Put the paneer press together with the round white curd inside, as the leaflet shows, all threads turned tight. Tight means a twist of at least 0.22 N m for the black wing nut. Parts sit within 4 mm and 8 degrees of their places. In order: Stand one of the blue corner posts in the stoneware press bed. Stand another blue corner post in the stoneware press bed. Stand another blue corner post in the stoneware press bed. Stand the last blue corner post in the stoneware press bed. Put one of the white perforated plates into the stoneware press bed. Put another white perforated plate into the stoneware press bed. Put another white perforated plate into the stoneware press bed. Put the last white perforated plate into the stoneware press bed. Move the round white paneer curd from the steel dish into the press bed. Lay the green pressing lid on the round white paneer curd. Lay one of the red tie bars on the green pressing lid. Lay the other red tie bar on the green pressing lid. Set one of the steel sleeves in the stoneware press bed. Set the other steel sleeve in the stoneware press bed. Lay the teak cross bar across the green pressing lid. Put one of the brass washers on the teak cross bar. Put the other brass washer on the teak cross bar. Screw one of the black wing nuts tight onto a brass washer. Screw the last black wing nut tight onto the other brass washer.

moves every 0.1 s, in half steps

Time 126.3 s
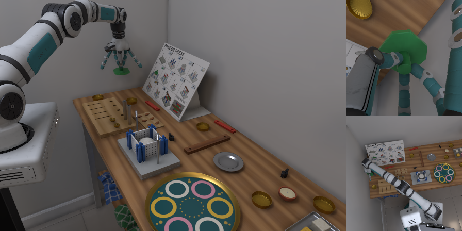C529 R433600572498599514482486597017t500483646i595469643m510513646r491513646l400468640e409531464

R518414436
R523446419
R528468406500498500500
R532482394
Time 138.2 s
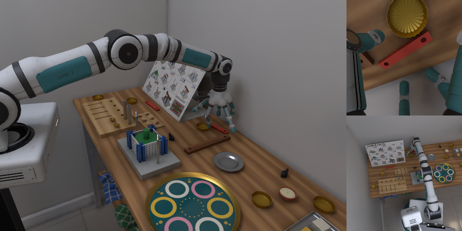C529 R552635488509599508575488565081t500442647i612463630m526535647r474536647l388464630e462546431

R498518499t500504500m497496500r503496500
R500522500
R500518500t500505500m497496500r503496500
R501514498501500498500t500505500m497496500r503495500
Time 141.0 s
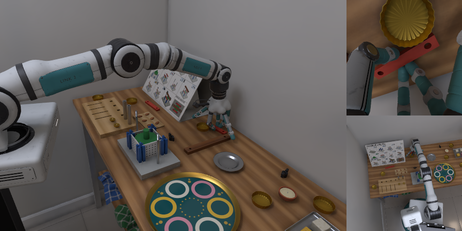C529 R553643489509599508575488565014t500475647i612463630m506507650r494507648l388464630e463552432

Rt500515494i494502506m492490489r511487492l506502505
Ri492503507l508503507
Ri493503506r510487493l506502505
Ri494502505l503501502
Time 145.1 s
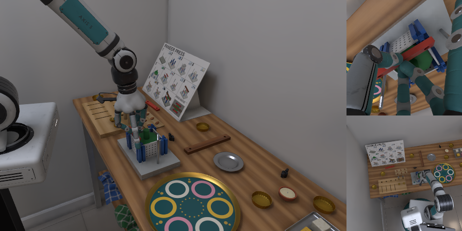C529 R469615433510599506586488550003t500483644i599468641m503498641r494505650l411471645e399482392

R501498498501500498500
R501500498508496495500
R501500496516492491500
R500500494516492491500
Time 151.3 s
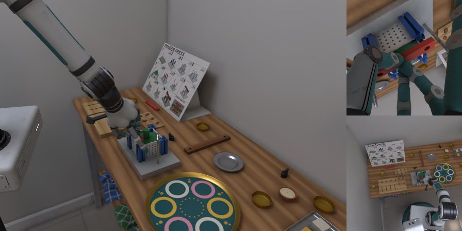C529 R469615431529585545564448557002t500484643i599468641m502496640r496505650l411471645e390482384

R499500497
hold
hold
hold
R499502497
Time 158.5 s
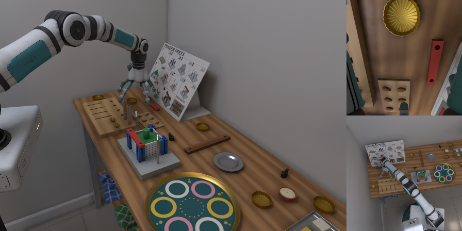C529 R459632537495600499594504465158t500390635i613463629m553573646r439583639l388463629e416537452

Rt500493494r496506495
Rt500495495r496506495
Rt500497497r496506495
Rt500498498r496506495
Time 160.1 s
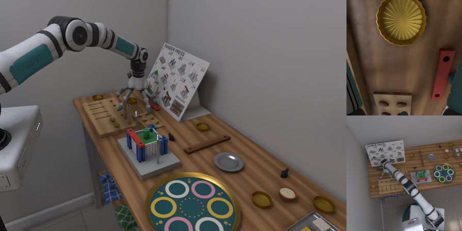C529 R458643536495600498594504465158t500382627i613463629m553573646r431595629l388463629e417540453

R482498469
R479498466
R478496468
R482496474
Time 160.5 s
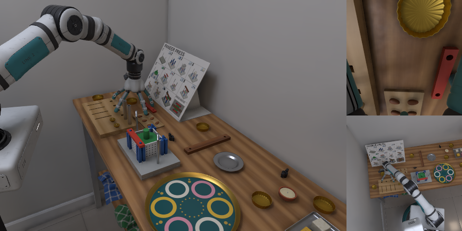C529 R454643530495600499594504465158t500382627i613463629m553573646r431595629l388463629e415532450

R489498483
R495498490
hold
hold
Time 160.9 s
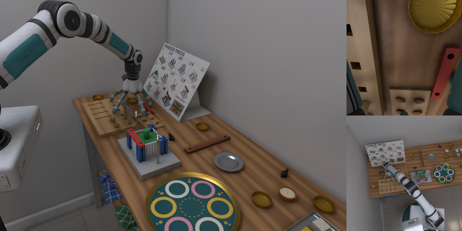C529 R453642528495600499594504465158t500382627i613463629m553573646r431595629l388463629e414529449

hold
R498476499t500532519m498497500r518475517
R498450499t500535519m496494500r520472517
R501414498t500533515m494492500r520473514
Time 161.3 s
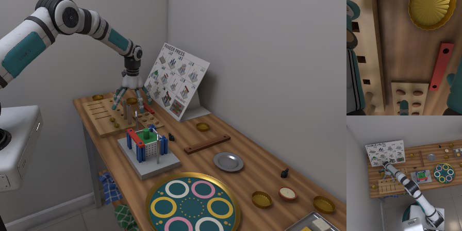C529 R453636528495600499594504465158t500410644i613463629m550568647r446574644l388463629e414527448

R505390498t500517505m494492500r512483505
R517394500m494492500r509489502
R525420503500494500500t500504501m494492500r507490501
R523454502499468502500t500503500m493491500r507491500
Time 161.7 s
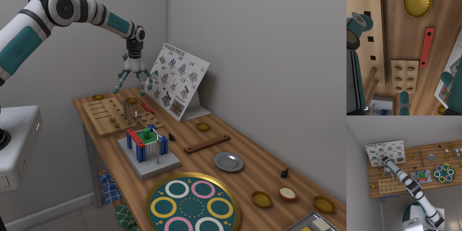C529 R457616529495600499595504470132t500422647i613463629m543559647r457558647l388463629e413520444

R513480501499438502500t500504499m493491500r507491500
R504494500500416500500t500506499m493491500r507491500
R503494499500406500500t500508500m493491500r507491500
R505494498497404501500t500509500m493490500r507490500
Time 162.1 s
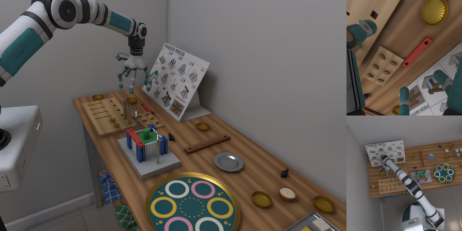C529 R459614529496600495594505532109t500430647i613463629m534548647r466548647l388463629e414522445

R507496498499404502500t500510500m493490500r507490500
R504498500499404502500t500510500m493490500r507490500
R503496499500404500500t500510500m493491500r507490500
R503496499500404500500t500509500m493490500r507490500
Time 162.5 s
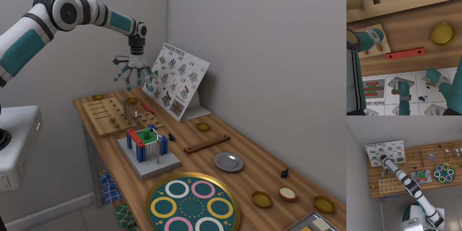C529 R460614529500600493549506587082t500443647i613463629m526537647r474536647l388463629e414524446

R504496500501404503500t500509500m493490500r507490500
R505498498501404503500t500510500m497495500r503496500
R505498498499402502500t500511500m497496500r503496500
R505496498499402502500t500511500
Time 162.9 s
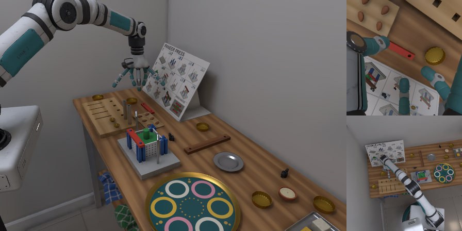C529 R462614529502600494487506599065t500453647i613463629m522530647r478530647l388463629e413524446

R504496500501404503500t500511500
R505498498501404503500t500502499i500500501m498497499r502497499
R505498498501404503500t500505498i498501502m496495498r504495498l503501503
R505498498501404503500t500503500i500500501m500499500r500500499l499500500
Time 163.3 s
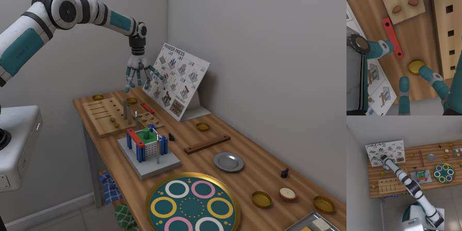C529 R463614530503600497419505558051t500462646i612464630m519526646r482526646l389464630e414523446

R507500498501404503500t500503500m499499500r500499500
R507500498500402504500t500506499i497501503m498497499r502497499l503501502
R505500498500402504500t500501500i501500500m501502500r499502501l500500499
R505500498500404504500l499500499
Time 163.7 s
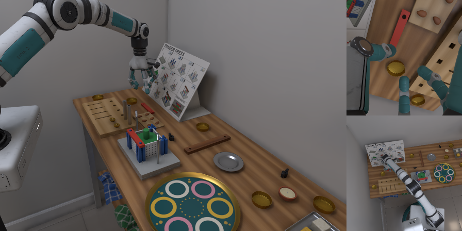C529 R465615530502600499401501489048t500467646i612464630m518525646r482526646l390464631e415523445

R505502498501410503500l497499498
R511510500501432503500
R517524500501460503500
R521558502502482501500
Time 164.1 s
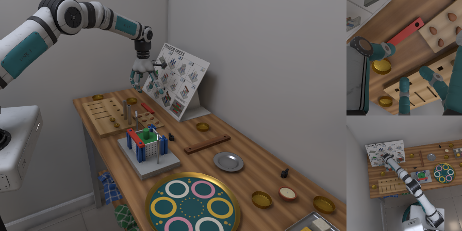C529 R468619531500600500415500448053t500465646i612464630m520528646r480528647l387463629e417527446

R521584502
R511580500500500500500
R503556499
R499526497
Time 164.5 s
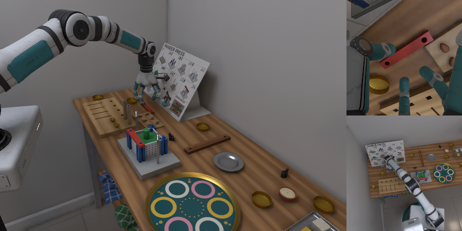C529 R470635531499600500415499447053t500465646i612464630m520528646r480528647l387463629e420536449

hold
hold
hold
R499510497t500501500m500500501r501498500
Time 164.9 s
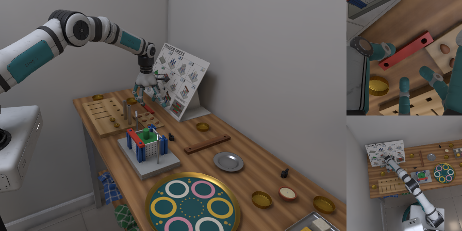C529 R470635531500600500415500447053t500465646i612464630m520528646r480528647l387463629e420536449

R499520497t500504500m498497500r503496500
R497524497
R497520497t500504501m497496500r503496500
R497516497t500504500m497496500r503496500
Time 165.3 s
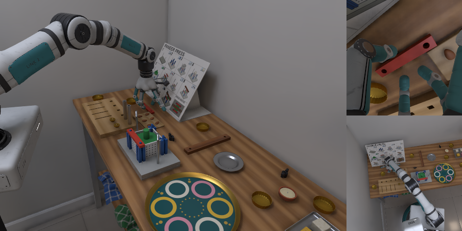C529 R470641531500600500415500448044t500470647i612464630m518525646r483524647l387463629e421538450

R498512499t500504500r503496500
R498510499t500505500m497496500r503496500
R499508497t500504500m497496500r503496500
R499506497t500504500m497496500r503496500
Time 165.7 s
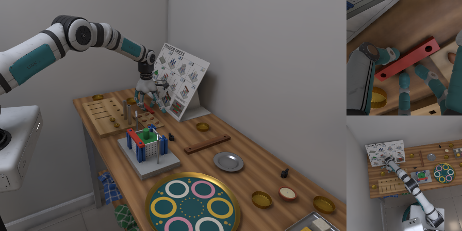C529 R470643531500600500415500448033t500475646i612464630m515520647r486519647l387463629e421540451

R499504497t500505500m497496500r503495500
Rt500505500m497496500r503495500
Rt500505500m497496500r503495500
Rt500505500m497496500r503495500
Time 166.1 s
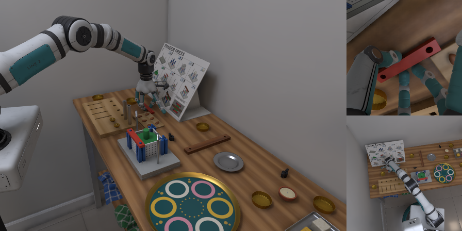C529 R470644531500600500415500448022t500480647i612464630m511516647r489515647l387463629e421540451

Rt500503500m497496500r502497500
Rt500499500m497496500r500499499
Rt500504498m498498499r503496498
Rt500510495i499500501m497495496r505493495l502501502
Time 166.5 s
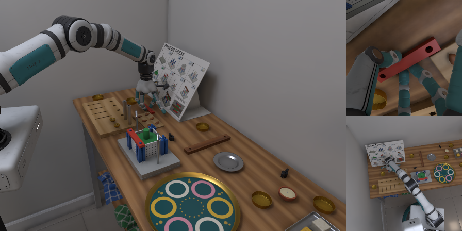C529 R470644531500600500415500448019t500481647i612464630m509514647r490513647l387463629e421540451

Rt500515493i496501504m495492494r508490494l506502505
R499486497t500515492i493502506m494491494r507489493l507502506
R497464497i493502506l506502505
R485438490t500513493i494502505r505488494l506502505
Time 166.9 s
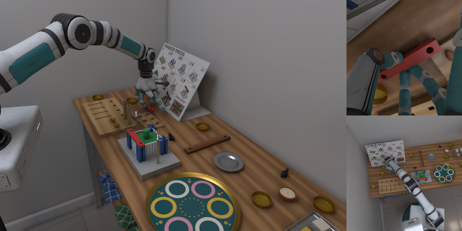C529 R470639531500600500415500448017t500483646i605466636m509514646r492513647l394466635e421538450

R464414477i494502504m495491495l506502505
R451418471l506502504
R449452470i497501502l505502504
R464484477i495502503m496490495l503501502
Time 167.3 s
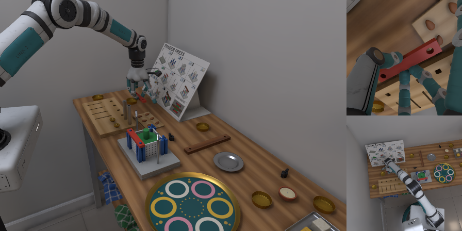C529 R460626525500600500415500447017t500483647i600468640m509514646r491513647l400468640e415522444

R483496489i494502504r505488493l504501502
Rl501500500
hold
hold
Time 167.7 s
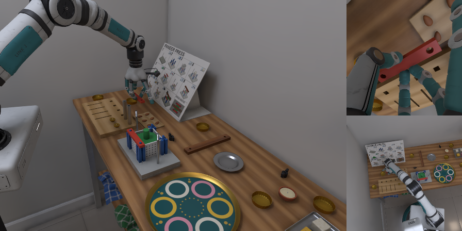C529 R459626525500600500415500448017t500482647i594469643m509513646r491513647l406469644e414520444

B502497500
B506489500
B513477500
B520465501
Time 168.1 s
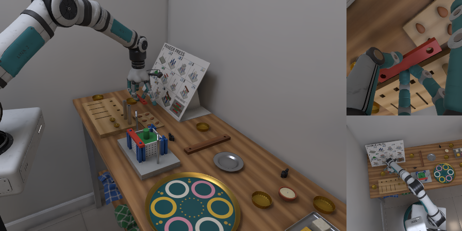C529 R464626520500600500415500447017t500482647i594470643m509513646r491513647l406469644e418520440

B525456501
Rm497490495r504488494 B528450500
B530447500
B530447501
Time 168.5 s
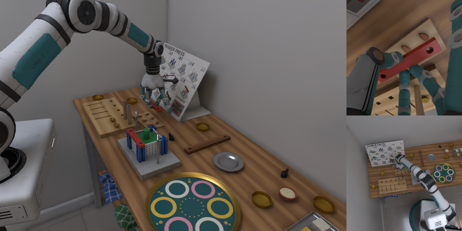C529 R482626501500600500415500447017t500482647i594470643m509513646r491513647l406469644e434520423

B528450501
B524457500
Rr503487493 B520465500
B514476500
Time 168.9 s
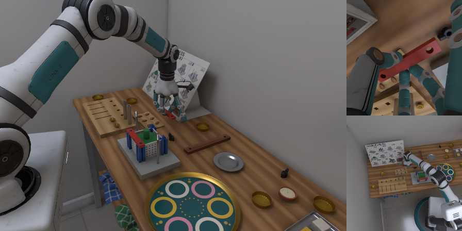C529 R495626488500600500415500447017t500482647i594470643m509513646r491513647l406469644e450520407

B507488501
hold
hold
hold
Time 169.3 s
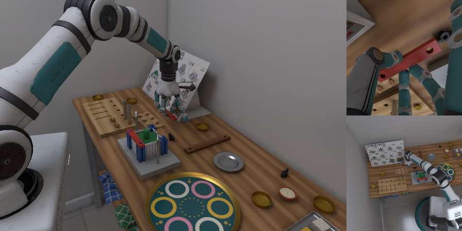C529 R497626486500600500415500447017t500482647i594470643m509513646r491512647l406469644e452520405

hold
hold
hold
hold
R499494497
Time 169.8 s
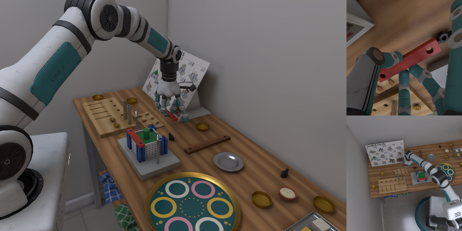C529 R497626486500600500415500447017t500482647i594470643m509513646r491512647l406469644e452520405

R497478492
R495458481
R486446447
R478444412500502500500t500514492m498490495r502488494
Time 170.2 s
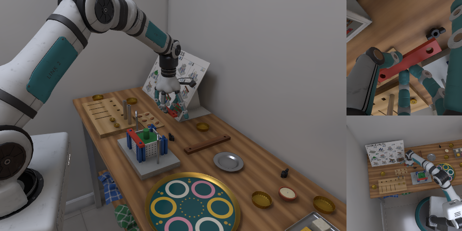C529 R496619481500600500415500447017t500482647i594470643m509513646r491512647l406469644e450513400

R472456389
R470474379500502500500
R468486376
R470494383
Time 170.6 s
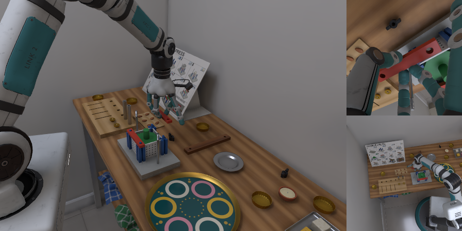C529 R490613456500600501414501448017t500482647i594470643m509513646r490512647l406469644e443496382

R477504414497502501500
R486514447
R494512476
hold
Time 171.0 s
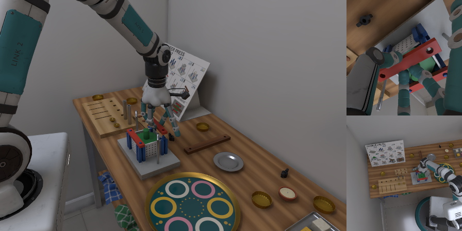C529 R487615443500600500414500449017t500482647i594470643m509513646r490512647l406469644e440492375

hold
R498504499503496499500
R497508501505494498500
R498510499
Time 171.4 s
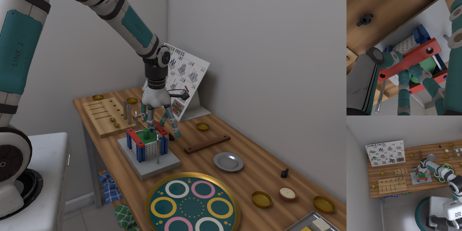C529 R487616443500600502415501447017t500482647i594470643m509513646r490512647l406469644e440492375

R498508499m499490495
R499510497
R499510497
R499514497
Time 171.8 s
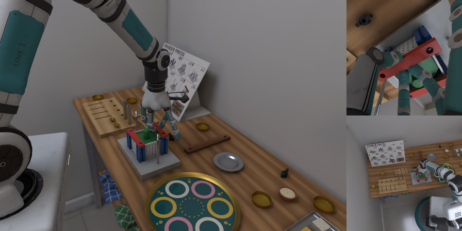C529 R487619443500600502415501447017t500482647i594470643m509512646r491512647l406469644e441492376

R499516497
R499510497
R499504497t499515492m500491496r502488495
hold
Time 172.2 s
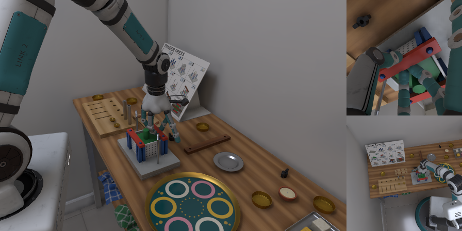C529 R487621443500600502415501447017t500482647i594470643m509513646r491512647l406469644e442493377

hold
Rt500512494m499493497r502492496l496499497
R499498497t500504498m500498499r500497499l498499499
Rt500499500m500501500r499500500l499500500
Rr499500500
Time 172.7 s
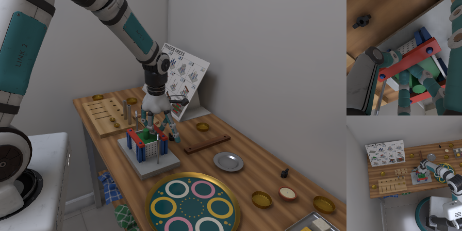C529 R487621443500600502415501447019t500480647i594470643m509514646r490513647l406469644e442493377

Rt500499500m501500500r499501500
R498496499m501500500
R498494499t500498499i504499497m503503500r497504499l496498497
R499490497t500494499i509497494m505506500r495507499l491497494
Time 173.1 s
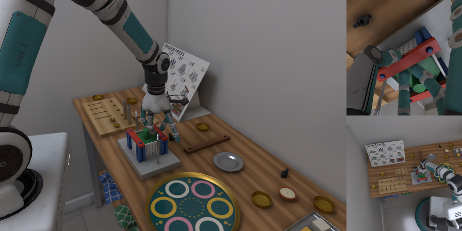C529 R487621443500600502415501447024t500478647i596469642m511515646r489515647l404469642e442493377

R499476497t500491499i511496492m506508500r494509499l487496491
R498458499500502500500t500494500i512496491l488496490
R491422507500506500500t500498500i510497492l491497493
R481396521500512500500i508498494l493498494
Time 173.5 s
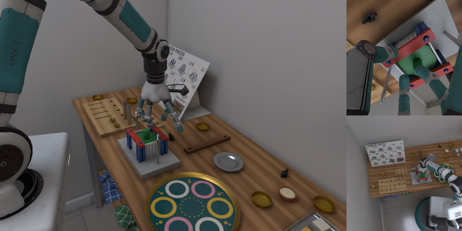C529 R486608445501600502414502450040t500472646i609465633m516522646r484523646l392465634e439491373

R462402549500514500500i505498496l494498494
R442430578499514502500
R428462597497514501500
R424486603499514502500l496499496
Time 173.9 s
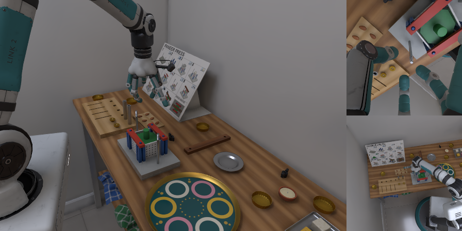C529 R473596462501600501409501459040t500472646i612463630m516523646r483523646l391465633e434490376

R423504605499514502500l496499496
R427518600500514500500
R435548586500514500500
R449574566502514501500
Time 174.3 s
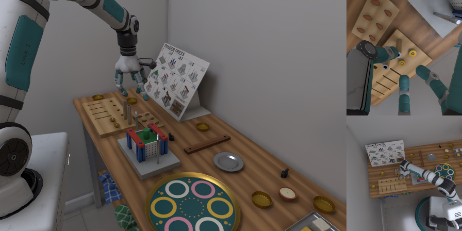C529 R459601481501600499405501468040t500472646i612463630m516523646r483523646l391465632e431498391

R470574538502510501500r500499500
R489556513502506501500
R498528499
hold
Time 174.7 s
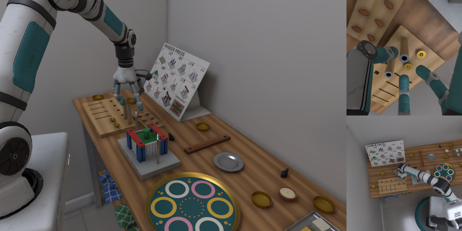C529 R455614486500600500404500473040t500472646i612463630m516523646r483522646l391465633e431504398

hold
hold
R499510497t500502500m500499500r501500500
R499522497t500505500m498496500r503497500
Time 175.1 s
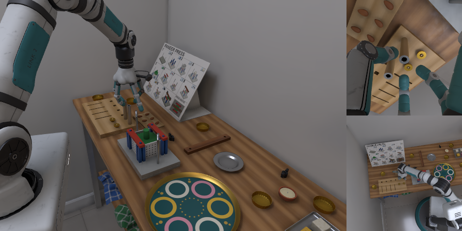C529 R455615486500600500404500473039t500473646i612463630m516522646r484522646l391465633e432504398

R499526497
R501522498t500505500m497496500r502497500
R499516497t500505500m497496500r502497500
R499510497t500505500m497496500r502497500
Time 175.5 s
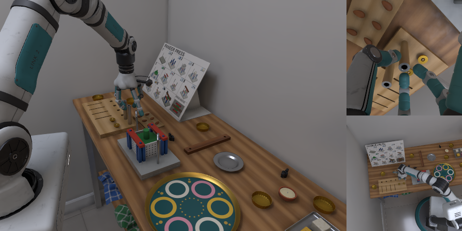C529 R455620486500600500404500473028t500479647i612463630m513517647r486519646l391465633e432506400

R499506497t500505500m497496500r502497500
R499506497t500505500m497496500r502496500
Rt500505500m497496500r502496500
R499500497t500505500m497496500r503496500
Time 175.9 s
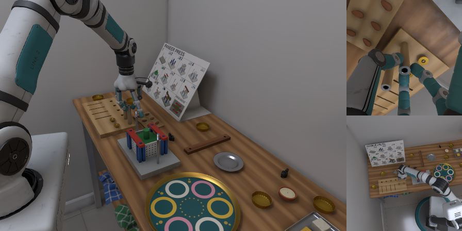C529 R455621486500600500404500473017t500485647i612463630m510513647r489515646l391465633e432507401

Rt500505500m497496500r503497500
Rt500500499m499500500r503496500
Rt500502499m498498499r501499500
Rt500508496i499501501m495494496r503496497l498499498
